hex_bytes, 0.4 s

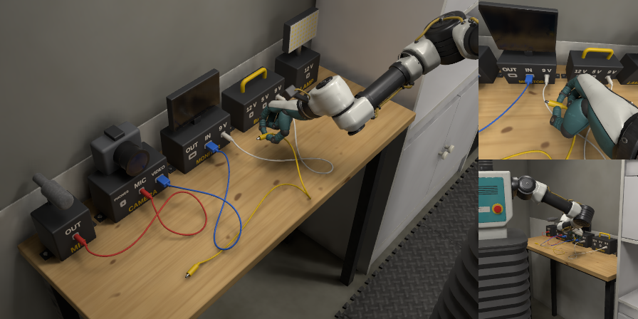R 73 925 1040, -43 87 -25, -45 3 89, 1, tips 18 34 106, 19 56 107, 6 45 63, -10 43 56, -22 42 51. Base. Camera 1018, 1 69 72, 100 -1 0

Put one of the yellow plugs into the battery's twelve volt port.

6A19457A96A4824B34FFF800800800800800800800800800800800800800800800800800800
